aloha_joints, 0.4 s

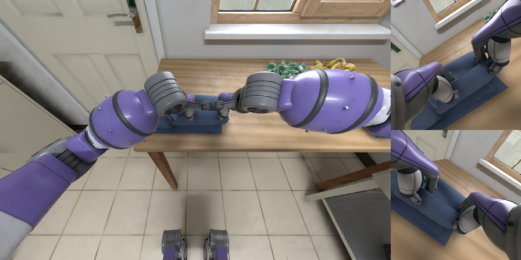R joints 107 49 -87 124 42 -72 78, 503 -92 844, -1 11 -99, 100 9 0, 1, tips 17 43 122, 22 60 125, 3 59 125, -12 54 122. L joints 79 26 -55 120 27 -95 62, 500 15 844, -1 -11 -99, -100 9 0, 1, tips 17 -44 122, 21 -60 125, 5 -59 125, -13 -55 122. Torso joints 344. Base. Head 0 54. Camera 183 0 1213, 58 0 -81, 0 -100 0
[1.375, 0.452, -0.965, 2.091, 0.470, -1.666, 1.081, 0.01, 0.017, -0.044, 0.122, 0.021, -0.060, 0.125, 0.005, -0.059, 0.125, -0.013, -0.055, 0.122, 1.873, 0.851, -1.522, 2.168, 0.742, -1.259, 1.367, 0.01, 0.017, 0.043, 0.122, 0.022, 0.060, 0.125, 0.003, 0.059, 0.125, -0.012, 0.054, 0.122, 0.344, 0.000, 0.000, 0.000, -0.002, 0.950]

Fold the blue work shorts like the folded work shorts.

[1.411, 0.437, -0.960, 2.035, 0.542, -1.682, 1.068, 0.00, 0.016, -0.038, 0.123, 0.021, -0.059, 0.125, 0.004, -0.061, 0.125, -0.013, -0.061, 0.122, 1.890, 0.831, -1.514, 2.118, 0.825, -1.264, 1.323, 0.17, 0.015, 0.030, 0.124, 0.021, 0.063, 0.125, 0.004, 0.063, 0.125, -0.013, 0.064, 0.121, 0.343, 0.000, 0.000, 0.000, -0.002, 0.950]
